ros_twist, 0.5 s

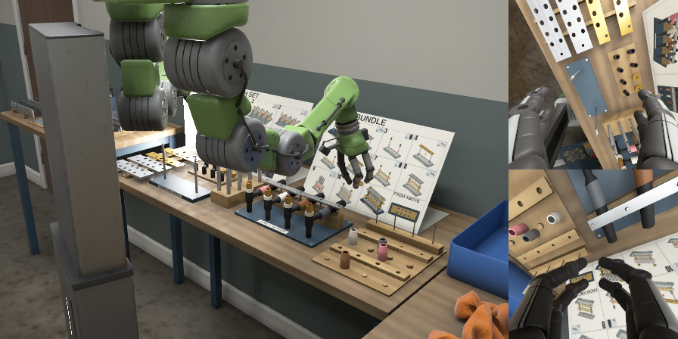R 612 28 999, 27 -4 -96, 12 99 0, 16, tips 18 -16 147, 18 16 147, -18 16 147, -18 -15 147. L 302 589 1068, 0 0 -100, 100 -9 0, 126, tips 18 74 147, 18 -74 147, -18 -74 147, -18 74 147. Base. Camera -263 -995 1529, 44 82 -35, 88 -48 0

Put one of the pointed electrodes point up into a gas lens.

right_twist: {linear: {x: 0.066, y: 0.010, z: -0.068}, angular: {x: 0.00, y: -0.11, z: 0.66}}
right_gripper: {position: 0.016}
right_thumb: {thumb_x: 0.000, thumb_y: 0.000, thumb_z: 0.000}
right_index: {index_x: 0.000, index_y: 0.000, index_z: 0.000}
right_middle: {middle_x: 0.000, middle_y: 0.000, middle_z: 0.000}
right_ring: {ring_x: 0.000, ring_y: 0.000, ring_z: 0.000}
left_twist: {linear: {x: 0.000, y: 0.000, z: 0.000}, angular: {x: 0.00, y: 0.00, z: 0.00}}
left_gripper: {position: 0.126}
left_thumb: {thumb_x: 0.000, thumb_y: 0.000, thumb_z: 0.000}
left_index: {index_x: 0.000, index_y: 0.000, index_z: 0.000}
left_middle: {middle_x: 0.000, middle_y: 0.000, middle_z: 0.000}
left_ring: {ring_x: 0.000, ring_y: 0.000, ring_z: 0.000}
cmd_vel: {linear: {x: 0.000, y: 0.000}, angular: {z: 0.000}}
